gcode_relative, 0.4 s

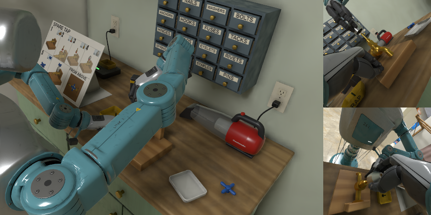R 519 -61 208, 0 0 -100, -81 59 0, 32, tips 15 24 124, 24 70 125, 6 71 125. L 462 8 49, 42 -24 -87, -75 45 -48, 0, tips 15 -49 121, 24 -51 126, 6 -51 125. Base. Camera -94 -546 713, 69 47 -55, 62 -78 11

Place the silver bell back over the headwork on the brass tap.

T1 G91 G1 X1.1 Y0.1 Z-17.2 A0.0 B0.0 C0.0 S17.4
